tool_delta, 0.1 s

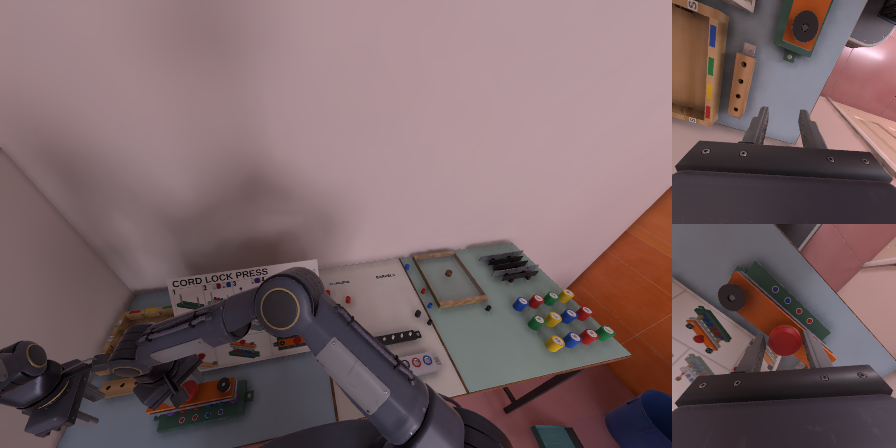R -356 681 193, 1 100 0, -55 0 -84, 50. L -535 656 148, 0 100 0, 41 0 -91, 40. Base. Camera 812, 0 64 77, 100 0 0

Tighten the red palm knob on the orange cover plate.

R501500500500500473460 L500500500 B500500500
